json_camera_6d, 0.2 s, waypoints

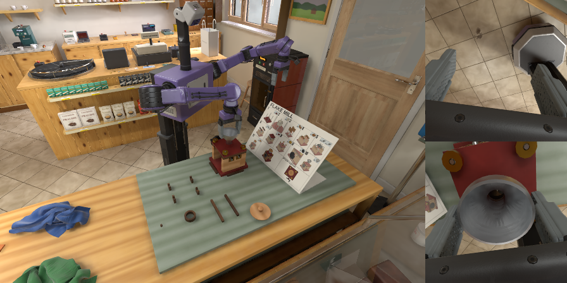R 82 -42 1063, 1 81 59, -91 25 -34, 83. L 407 -371 1336, 1 81 59, -77 38 -51, 94. Base. Camera 816, -1 -81 -59
{"right": {"position": [0.082, -0.042, 1.063], "rotation": [0.423, 0.529, -0.735, -0.906, 0.254, -0.338], "gripper": 0.083}, "left": {"position": [0.407, -0.371, 1.336], "rotation": [0.639, 0.451, -0.623, -0.769, 0.382, -0.512], "gripper": 0.094}, "base": [0.000, 0.000, 0.000]}

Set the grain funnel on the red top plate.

{"right": {"position": [0.083, -0.038, 1.067], "rotation": [0.422, 0.529, -0.736, -0.906, 0.254, -0.338], "gripper": 0.073}, "left": {"position": [0.407, -0.371, 1.336], "rotation": [0.639, 0.451, -0.623, -0.769, 0.382, -0.512], "gripper": 0.094}, "base": [0.000, 0.000, 0.000]}
